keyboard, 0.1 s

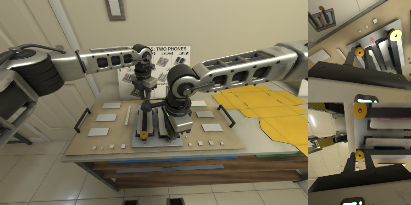R 62 326 205, 0 100 0, -27 0 96, 25. L -45 326 399, 0 100 0, 78 0 -62, 27. Base. Camera 1230, 0 66 75, 100 0 0

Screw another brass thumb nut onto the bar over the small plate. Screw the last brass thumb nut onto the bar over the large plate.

R> f1 q12 z10 L> f1 q12 z15
